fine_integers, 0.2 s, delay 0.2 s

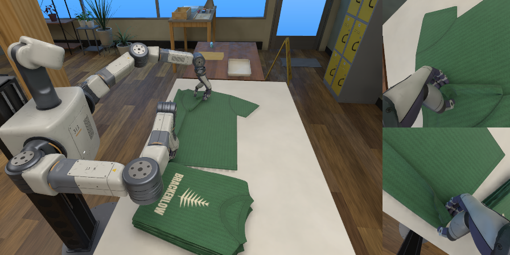R 399 49 41, -66 6 -75, 74 -7 -67, 42, tips 15 18 124, 21 76 125, 4 75 125, -12 76 122, -27 78 109. L 599 519 38, -45 0 -89, -89 0 45, 43, tips 14 -18 124, 21 -75 125, 4 -75 125, -13 -76 122, -28 -78 109. Base. Camera 536 -683 711, 0 80 -60, 100 -3 -3
39893,4949,4115,-18654,-17058,6484,4222,1500,1826,12438,2116,7557,12529,364,7539,12520,-1244,7585,12181,-2749,7842,10948,59918,51861,3844,19607,-19614,-4645,4252,1449,-1787,12430,2137,-7537,12548,429,-7541,12530,-1257,-7592,12170,-2783,-7771,10940,0,0,0

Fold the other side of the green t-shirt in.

40253,4878,4104,-19171,-17539,5882,4347,1512,1699,12438,2113,7580,12529,368,7537,12515,-1240,7589,12178,-2750,7867,10946,60193,51723,3797,19839,-19836,-4377,4359,1461,-1741,12431,2133,-7542,12545,429,-7610,12528,-1254,-7603,12167,-2704,-7830,10939,-1,3,1
